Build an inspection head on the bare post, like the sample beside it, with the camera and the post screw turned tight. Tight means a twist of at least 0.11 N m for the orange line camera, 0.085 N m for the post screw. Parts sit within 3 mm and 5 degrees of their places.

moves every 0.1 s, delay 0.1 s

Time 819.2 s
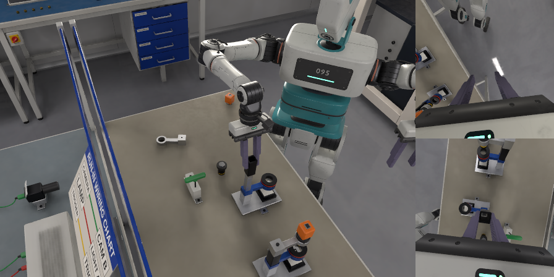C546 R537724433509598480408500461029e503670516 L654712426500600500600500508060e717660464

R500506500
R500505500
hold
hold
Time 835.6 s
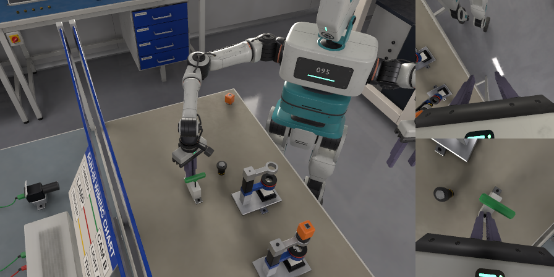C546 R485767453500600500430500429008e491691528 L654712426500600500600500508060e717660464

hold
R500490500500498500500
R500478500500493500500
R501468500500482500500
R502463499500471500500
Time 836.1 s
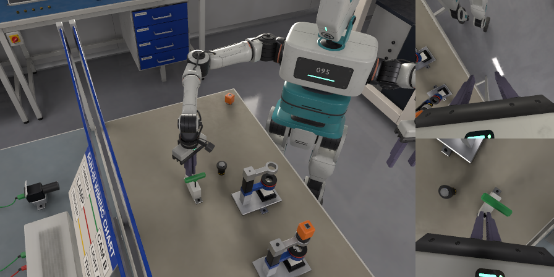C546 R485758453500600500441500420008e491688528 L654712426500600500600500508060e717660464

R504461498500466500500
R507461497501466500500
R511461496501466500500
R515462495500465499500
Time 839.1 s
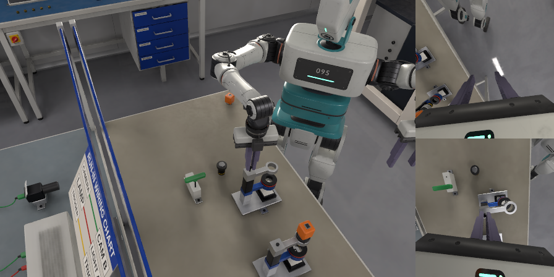C546 R537728434500600500599500512008e513675504 L654712426500600500600500508060e717660464

R500505500
R500506500
R500506500
R500505500
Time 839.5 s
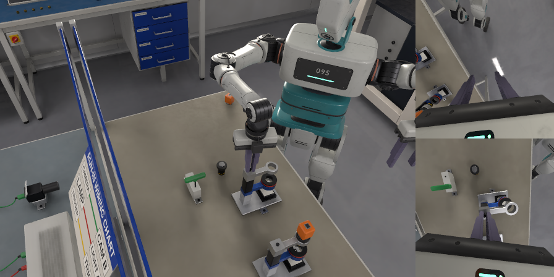C546 R537730434500600500599500512008e513676504 L654712426500600500600500508060e717660464

hold
hold
R501501500500507500500
R501501500500516500500
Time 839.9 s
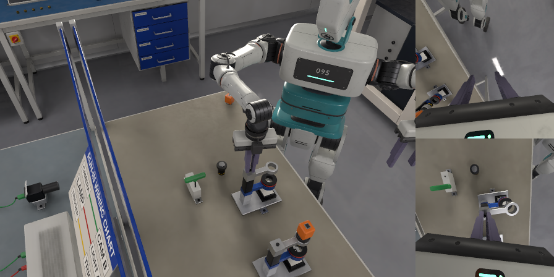C546 R537730434500600500600500507008e513676504 L654712426500600500600500508060e717660464

R500501500500526500500
R500500500500535500500
R500501500500544500500
R500501500500550500500
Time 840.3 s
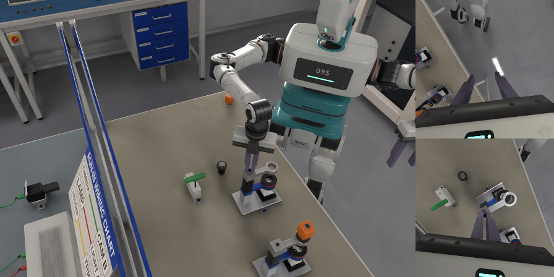C546 R537730434500600500590500457008e513676504 L654712426500600500600500508060e717660464

R500501500500551500500e501495500
R500501500500551500500
R500501500500552500500
R500501500500552500500
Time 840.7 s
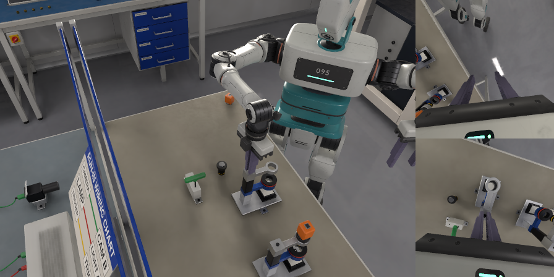C546 R537730434500600500533500405008e513674504 L654712426500600500600500508060e717660464

R500501500500552500500
R500501501500552500500
R500501501500552500500
R500501501500552500500e501494501
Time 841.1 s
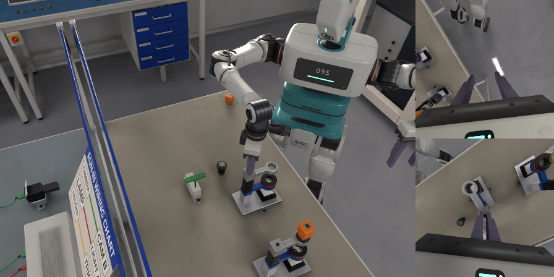C546 R537731433500600499455499411008e513673504 L654712426500600500600500508060e717660464

R500501501500552500500
R500501501500552500500
R500501501501552500500
R500501501501551500500
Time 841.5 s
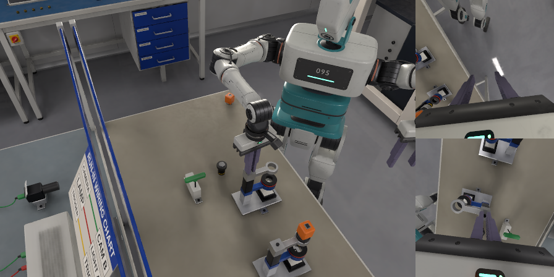C546 R537731433500600500405500470008e514671505 L654712426500600500600500508060e717660464

R500501501500551500500
R500501501500552500500
R500501501500552500500
R501501501500552500500e502493502
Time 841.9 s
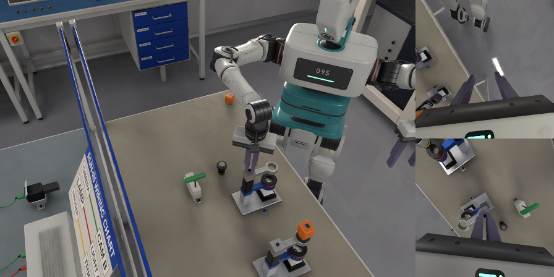C546 R537731433500600500412500547008e514670505 L654712426500600500600500508060e717660464

R501501501500552500500
R501501501501552500500
R501501501500552499500
R501501501500551500500
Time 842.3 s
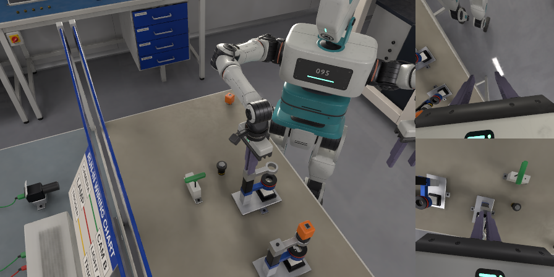C546 R537731434500600499473501596008e515667506 L654712426500600500600500507060e717660464

R501501501501551500500
R501501501501552500500
R501501501500552499500
R501501500500550499500
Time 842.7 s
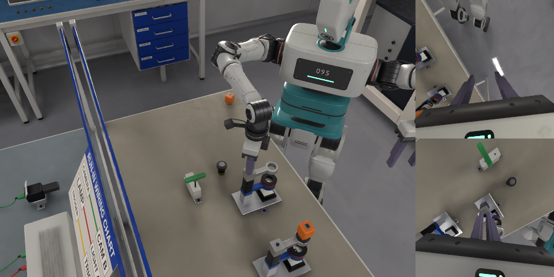C546 R537731434500600499549501587008e516665506 L654712426500600500600500508060e717660464

R501501500500543500500
R501501500500533500500e504493500
R501501500500518500500
R501501500500506500500
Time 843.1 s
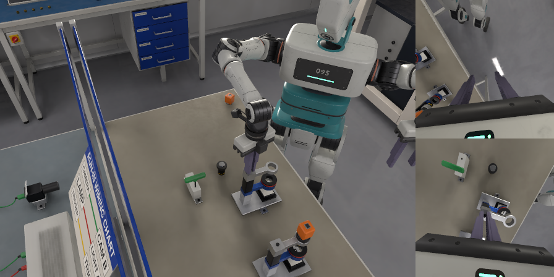C546 R537731434500600499585501553008e517663506 L654712426500600500600500508060e717660464

hold
hold
R501501500501499500510
R501501500501499500509
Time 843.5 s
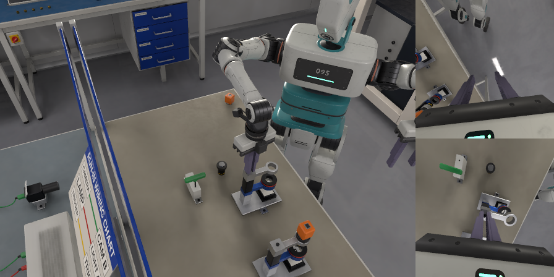C546 R537731434500600500585500552008e517663506 L654712426500600500600500508060e717660464

hold
hold
hold
R499499500
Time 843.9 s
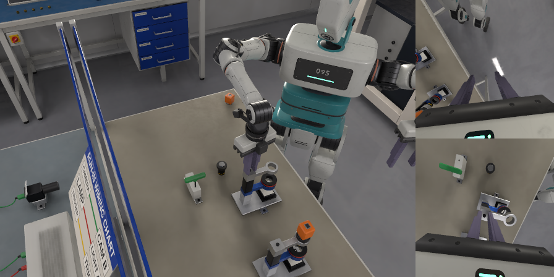C546 R537731434500600500585500552017e517663506 L654712426500600500600500508060e717660464

R499499500499496500500
R500499499499489500500
R500500499500479500500
R500501500501469500500
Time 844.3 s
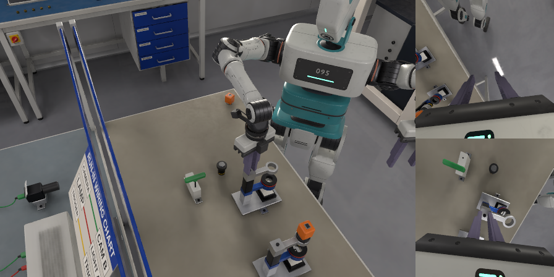C546 R537731434500600500575500566017e517663506 L654712426500600500600500508060e717660464

R500500500500460500500
R500499500500453500500
R500500500500449500500
R500501500500448500500
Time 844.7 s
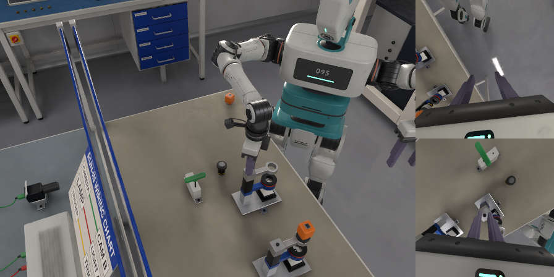C546 R537731434500600500515500599017e516666506 L654712426500600500600500508060e717660464

R500500500500447500500
R500500500500447500500
R500500500500448500500
R500500500500448500500
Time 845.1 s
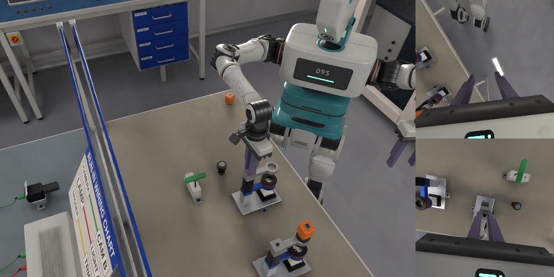C546 R537731434500600500439500579017e514669505 L654712426500600500600500508060e717660464

R500500500500447500500
R500500500500447500500e499502499
R500500500500448500500
R500500500500448500500
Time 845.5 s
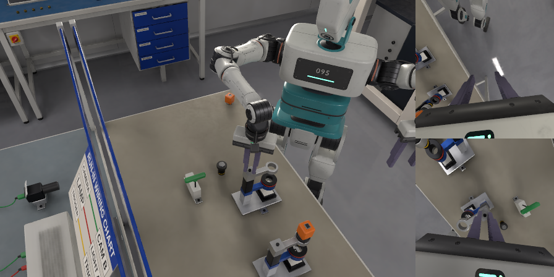C546 R537731434500600500401500511017e514670505 L654711426500600500600500508060e717660464

R500500500500448500500
R500500500500448500500
R500500500500447500500
R500500500501447500500
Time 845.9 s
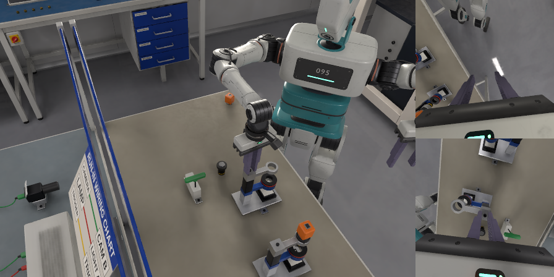C546 R537731434500600499424499436017e513672505 L654712426500600500600500508060e717660464

R500500500501448500500
R500500499500448500500
R500500500500448500500
R500500501500447500500e500500499
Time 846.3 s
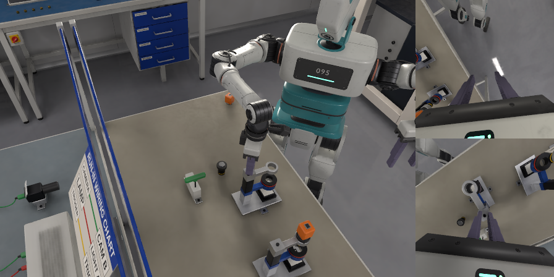C546 R537731434500600500493500400017e513674504 L654712426500600500600500508060e717660464

R500500500500447500500
R500500500500448500500
R500500500500448500500
R500500500500448500500
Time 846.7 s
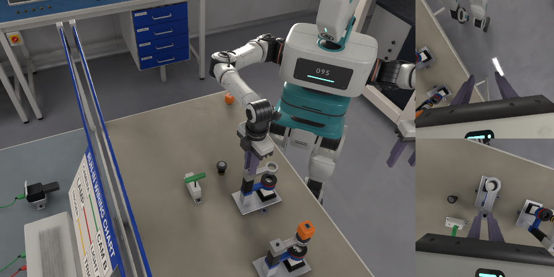C546 R537731434500600499567500426017e513675504 L654712426500600500600500508060e717660464

R500500500501448500500
R500500500501447500500
R500500500500452500500
R500500500500461500500
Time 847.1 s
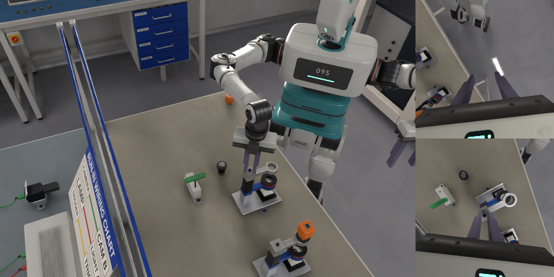C546 R537731434500600500600500495017e513677504 L654712426500600500600500508060e717660464

R500500500500474500500
R500500500500489500500
R500500500
R500500500500500500500
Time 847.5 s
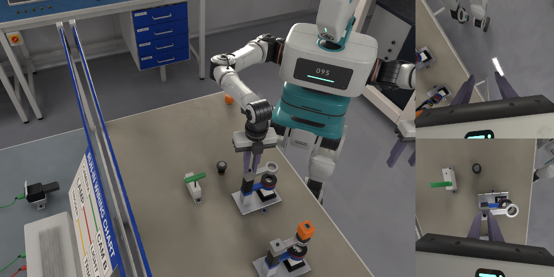C546 R537731434500600500598500518017e513677504 L654712426500600500600500508060e717660464

R500500500500500500483
hold
hold
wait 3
R501500500500504500500
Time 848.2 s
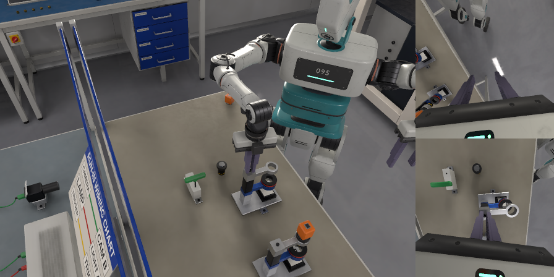C546 R537731434500600500598500518009e513677504 L654712426500600500600500508060e717660464

R501500500500511500500
R501500500500521500500
R500500500500531500500e500495502
R500500500500540500500
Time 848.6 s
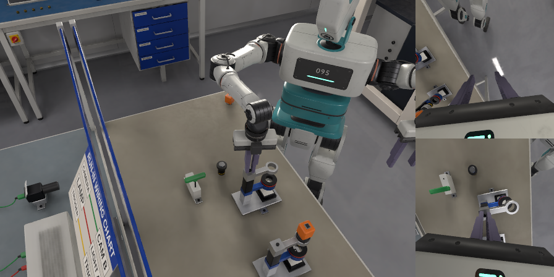C546 R537731434500600500600500494009e513676504 L654712426500600500600500508060e717660464

R500500500500547500500
R500500500500551500500
R500500500500552500500
R500500500500552500500
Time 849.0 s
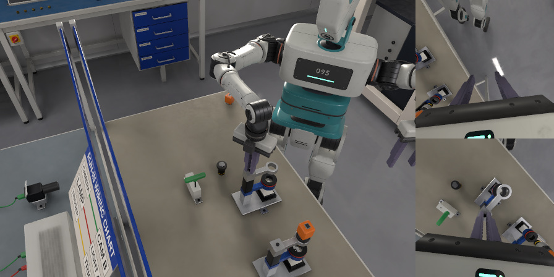C546 R537731434500600500571500429009e513675504 L654712426500600500600500508060e717660464

R500500500500553500500
R500500500500553500500
R500500500500552500500
R500500500500552500500
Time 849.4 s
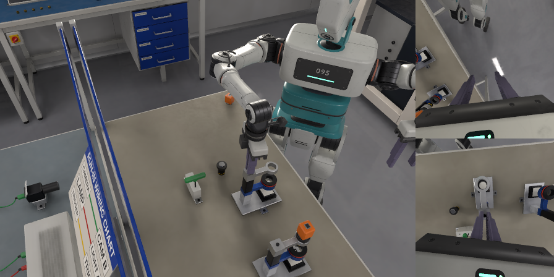C546 R537731434500600500498500400009e513674504 L654712426500600500600500508060e717660464

R500500500500553500500e501494501
R500500500500553500500
R500500500500552500500
R500500500500552500500
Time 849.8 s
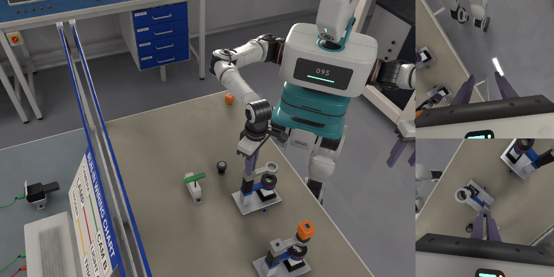C546 R537731433500600500426500433009e513672505 L654712426500600500600500508060e717660464

R500500500500552500500
R500500501500553500500
R500500501501553500500
R500500501501552500500e503493500
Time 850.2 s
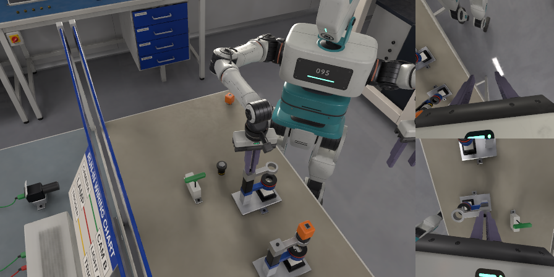C546 R537731433500600499400500507009e514671505 L654712426500600500600500508060e717660464

R500500500500552500500
R500500500500552500500
R500500500500552500500
R501500500500553500500
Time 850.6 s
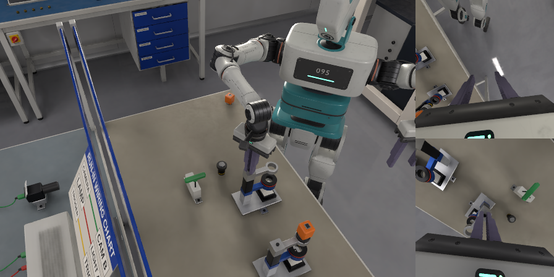C546 R537731433500600500435500576009e514668505 L654712426500600500600500508060e717660464

R501500500500553500500
R501500500500552500500
R501500500501552500500
R501500500501552500500
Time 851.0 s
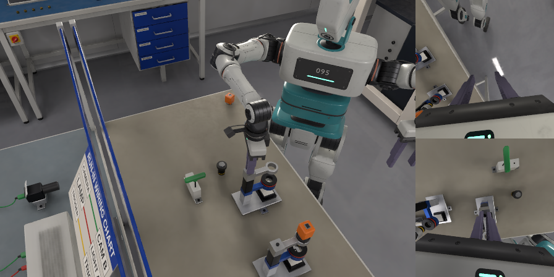C546 R537731434500600500510500599009e515666506 L654712426500600500600500508060e717660464

R501500500500553500500e504492501
R500500500500548500500
R500500500500539500500
R500500500500526500500
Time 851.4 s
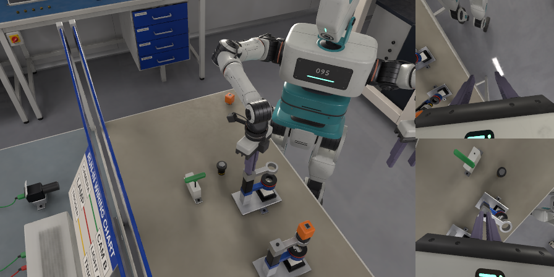C546 R537731434500600500575500566009e516664506 L654712426500600500600500508060e717660464

R500500500500511500500
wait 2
R500500500500500500510
R500500500500500500508
hold
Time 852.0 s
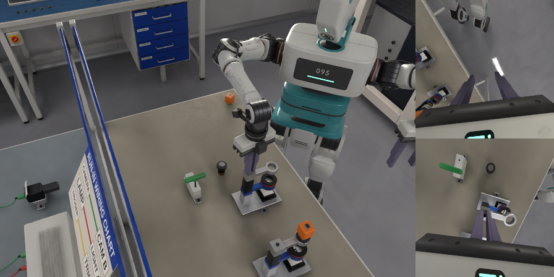C546 R537731434500600500585500552009e517663506 L654712426500600500600500508060e717660464

hold
R500500500500499500500
R500500500500493500500
R500500500500485500500
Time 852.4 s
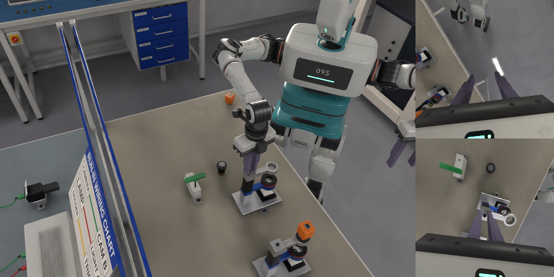C546 R537731434500600500584500554017e516664506 L654712426500600500600500508060e717660464

R500500500500474500500
R500500500500464500500
R500500500500456500500
R500501500500450500500
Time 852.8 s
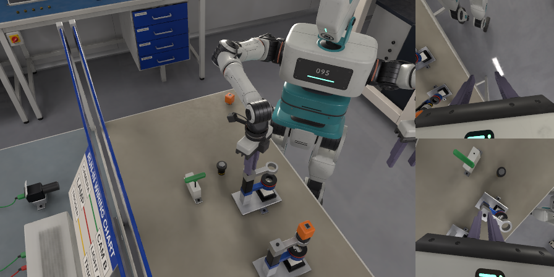C546 R537731434500600500552500586017e516665506 L654712426500600500600500508060e717660464

R500501500500448500500
R500500500500448500500
R500500500500447500500
R500500500500447500500
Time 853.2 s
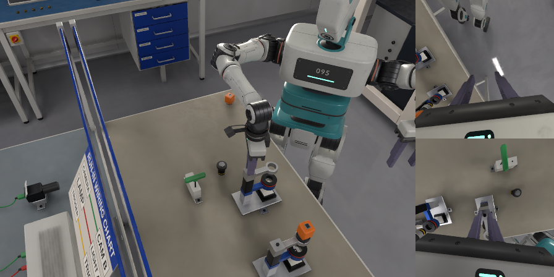C546 R537731434500600500475500597017e515668505 L654712426500600500600500508060e717660464

R500500500500448500500e499502500
R500500500500448500500
R500500500500447500500
R500500500500447500500
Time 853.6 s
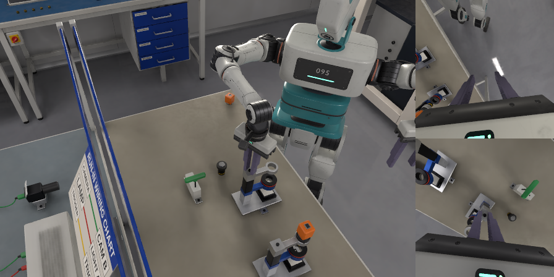C546 R537731434500600500413500549017e514670505 L654712426500600500600500508060e717660464

R500500500500448499500
R500500500500448500500
R500500500500448500500
R500500500500447500500
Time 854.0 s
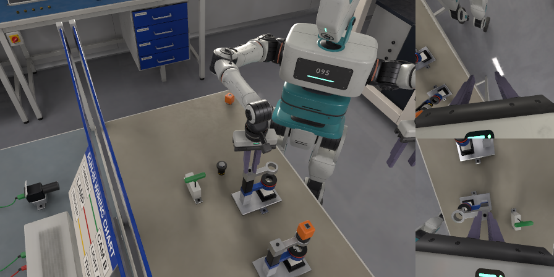C546 R537731434500600500404500471017e513672505 L654712426500600500600500508060e717660464

R500500500500447500500
R500500500500448500500
R500500500500448500500e500500500
R500500500500448500500
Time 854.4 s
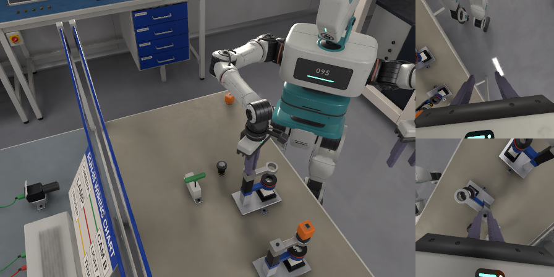C546 R537731434500600500455499411017e513673505 L654712426500600500600500508060e717660464

R500500499500448500500
R500501500501447500500
R500500500501447500500
R500500500500448500500
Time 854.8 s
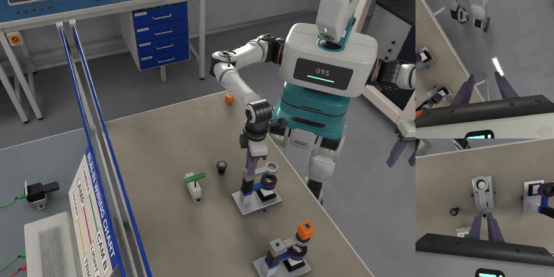C546 R537731434500600500533500406017e513675504 L654712426500600500600500508060e717660464

R500500500500448500500
R500500500500447500500
R500500500500447500500
R500500500500449500500
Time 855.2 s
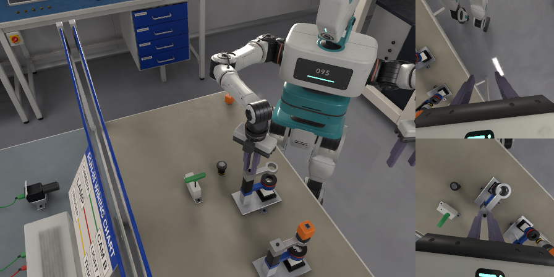C546 R537731433500600500591500459017e513676504 L654712426500600500600500508060e717660464

R500500500500457500500
R500500500500467500500
R500500500500481500500
hold
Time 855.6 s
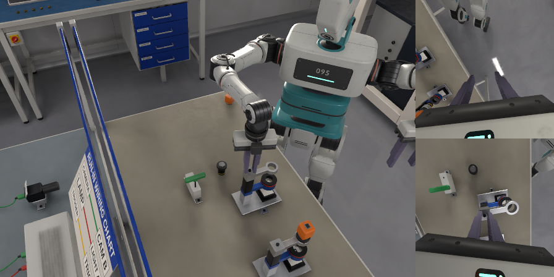C546 R537731434500600500599500517017e513677504 L654712426500600500600500508060e717660464

hold
R500500500500501500483
hold
hold
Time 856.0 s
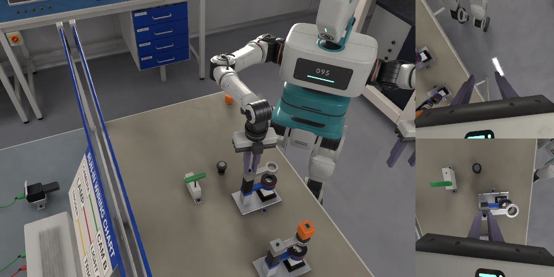C546 R537731434500600500598500518017e513677504 L654712426500600500600500508060e717660464

hold
hold
hold
R500500500500501500500
R500500500500507500500
